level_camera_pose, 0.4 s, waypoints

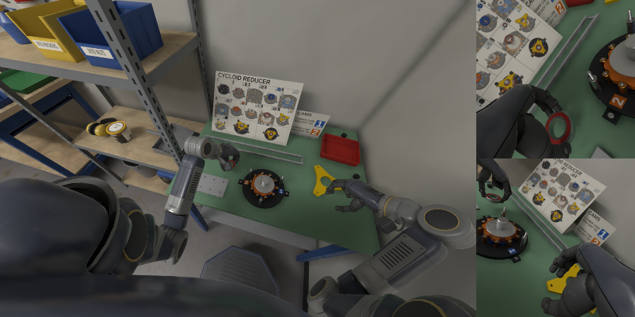R 327 516 203, -24 97 10, -23 -16 96, 40, tips 15 20 125, 24 74 126, 6 74 126, -10 40 66, -22 39 60. L -37 592 398, 0 100 0, -67 0 -74, 47, tips 15 -14 124, 24 -75 125, 7 -77 125, -10 -40 60, -21 -39 54. Base. Head 16 54. Camera 643, 0 81 59, 100 0 0
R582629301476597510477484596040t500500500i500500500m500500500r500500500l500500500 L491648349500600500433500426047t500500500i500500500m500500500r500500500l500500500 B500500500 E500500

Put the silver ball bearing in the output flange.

Rt500499500 L508634339500600500432500427032t502477496i499512498m500511497r500499498l500499498
